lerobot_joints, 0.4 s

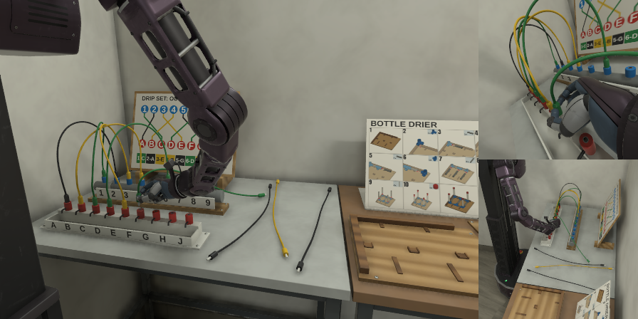R joints 23 28 -73 61 -33 42 125, 324 13 93, -52 73 -44, 82 58 0, 3, tips 17 28 90, 16 48 92, 6 38 52, -9 36 47, -18 35 42. Torso joints 897. Base. Camera -335 -496 420, 92 30 -27, 31 -95 -1
{"j1.pos": 23.1, "j2.pos": 28.1, "j3.pos": -72.6, "j4.pos": 61.0, "j5.pos": -33.2, "j6.pos": 41.6, "j7.pos": 125.0, "grip.pos": 4, "thumb_x.pos": 16.6, "thumb_y.pos": 27.6, "thumb_z.pos": 90.4, "index_x.pos": 15.7, "index_y.pos": 48.0, "index_z.pos": 91.7, "middle_x.pos": 5.7, "middle_y.pos": 38.2, "middle_z.pos": 52.4, "ring_x.pos": -8.7, "ring_y.pos": 36.5, "ring_z.pos": 46.7, "little_x.pos": -18.5, "little_y.pos": 35.2, "little_z.pos": 42.4, "t1.pos": 896.9, "forward.pos": 0.0, "left.pos": 0.0, "turn_left.pos": 0.0}

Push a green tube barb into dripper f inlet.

{"j1.pos": 23.1, "j2.pos": 28.2, "j3.pos": -72.6, "j4.pos": 61.2, "j5.pos": -33.2, "j6.pos": 41.3, "j7.pos": 125.1, "grip.pos": 1, "thumb_x.pos": 17.4, "thumb_y.pos": 33.1, "thumb_z.pos": 88.1, "index_x.pos": 16.3, "index_y.pos": 41.9, "index_z.pos": 88.6, "middle_x.pos": 5.8, "middle_y.pos": 38.2, "middle_z.pos": 52.4, "ring_x.pos": -9.0, "ring_y.pos": 35.9, "ring_z.pos": 46.4, "little_x.pos": -17.9, "little_y.pos": 34.4, "little_z.pos": 43.1, "t1.pos": 896.9, "forward.pos": 0.0, "left.pos": 0.1, "turn_left.pos": 0.0}
